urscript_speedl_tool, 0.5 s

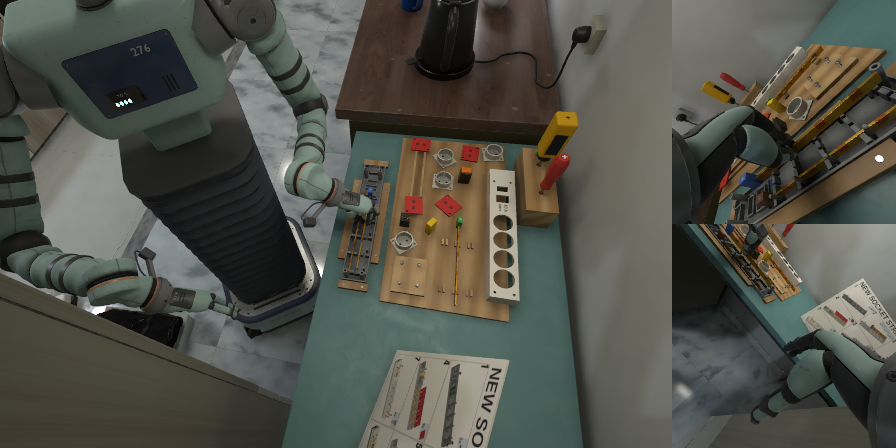R -323 710 225, 0 100 0, 99 0 -10, 81, tips 13 -10 103, 18 89 104, 3 90 105. L 0 771 456, 17 99 4, -98 16 10, 0, tips 12 -33 104, 18 -43 106, 3 -46 105. Base. Camera 819, -8 86 50, 100 9 0

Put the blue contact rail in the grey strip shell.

speedl(in_tool([0.000, 0.001, 0.000, 0.00, 0.00, 0.00]), a=5) # right
rq_move(0) # right
set_thumb([0.000, 0.000, 0.000]) # right
set_index([0.000, 0.000, 0.000]) # right
set_middle([0.000, 0.000, 0.000]) # right
speedl(in_tool([0.002, -0.008, 0.024, 0.00, 0.00, 0.00]), a=5) # left
rq_move(255) # left
set_thumb([0.000, 0.000, 0.000]) # left
set_index([0.000, 0.000, 0.000]) # left
set_middle([0.000, 0.000, 0.000]) # left
set_base([0.000, 0.000, 0.000])
